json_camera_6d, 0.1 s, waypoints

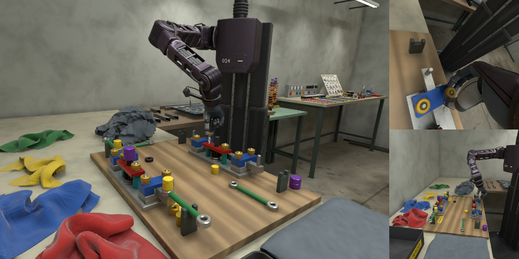R 51 12 874, -10 99 5, 32 -2 95, 19, tips 12 21 105, 21 52 106, 5 53 105, -8 34 55, -18 32 50. Base. Camera 319, 3 -97 -25
{"arm": {"position": [0.051, 0.012, 0.874], "rotation": [-0.941, -0.108, 0.321, 0.325, -0.019, 0.946], "gripper": 0.019, "thumb": [0.012, 0.021, 0.105], "index": [0.021, 0.052, 0.106], "middle": [0.005, 0.053, 0.105], "ring": [-0.008, 0.034, 0.055], "little": [-0.018, 0.032, 0.050]}, "base": [0.000, 0.000, 0.000]}

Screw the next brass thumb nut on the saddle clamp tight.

{"arm": {"position": [0.052, 0.012, 0.873], "rotation": [-0.234, -0.248, 0.940, 0.945, 0.168, 0.279], "gripper": 0.002, "thumb": [0.014, 0.037, 0.101], "index": [0.019, 0.045, 0.103], "middle": [0.005, 0.043, 0.102], "ring": [-0.008, 0.034, 0.054], "little": [-0.017, 0.032, 0.049]}, "base": [0.000, -0.001, 0.001]}
